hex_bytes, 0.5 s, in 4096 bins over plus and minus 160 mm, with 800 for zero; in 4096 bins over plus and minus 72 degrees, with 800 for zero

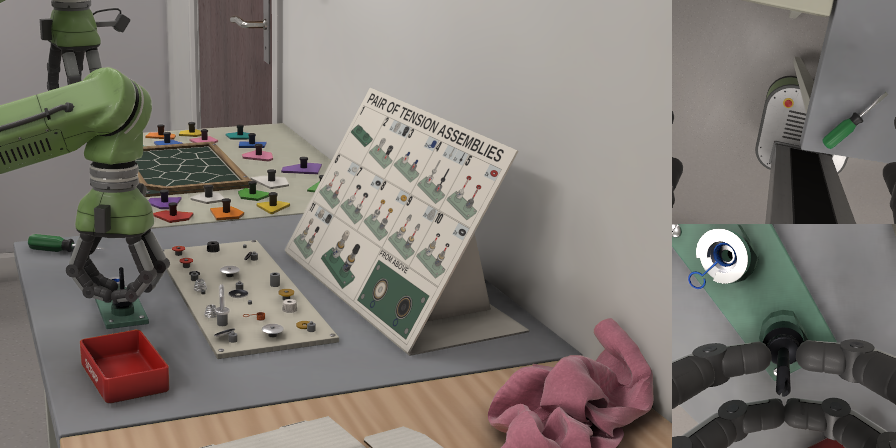R -273 554 1302, -1 100 -6, 99 0 -17, 13, tips 18 -14 131, 18 15 131, -18 7 130, -18 -7 130. L -401 386 1689, 0 100 0, 48 0 -88, 126, tips 18 74 147, 18 -74 147, -18 -74 147, -18 74 147. Base. Camera 587, 1 32 95, 100 -2 0

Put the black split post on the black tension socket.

8588B57F67A5805274CFE8007B87FB8008397FE80087E804800781805804801802800800800000800800800800800800800800800800800800800800800
